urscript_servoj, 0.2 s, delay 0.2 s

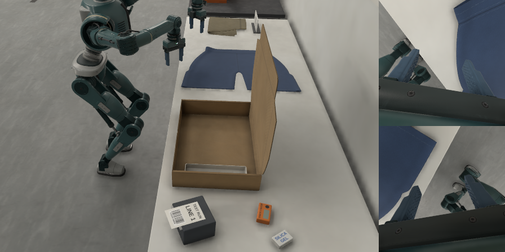R joints 108 51 -99 109 -78 91 -75, 429 -216 935, 0 -1 -100, -74 -67 1, 75. L joints 109 32 -103 82 106 -90 96, 526 169 955, 0 0 -100, 74 -67 0, 75. Torso joints 298. Base. Camera 606 -1893 1811, -4 79 -61, 100 6 1
servoj([1.8782, 0.8902, -1.7255, 1.9064, -1.3628, 1.5949, -1.3086]) # right
rq_move(81) # right
servoj([1.9003, 0.5618, -1.7931, 1.4233, 1.8527, -1.5740, 1.6679]) # left
rq_move(81) # left
set_torso([0.298])
set_base([0.000, 0.000, 0.0000])

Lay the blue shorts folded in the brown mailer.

servoj([1.8324, 0.8773, -1.7533, 1.8242, -1.4090, 1.5537, -1.1071]) # right
rq_move(104) # right
servoj([1.8377, 0.5159, -1.8193, 1.2934, 1.8248, -1.5285, 1.8614]) # left
rq_move(104) # left
set_base([0.000, 0.000, 0.0001])
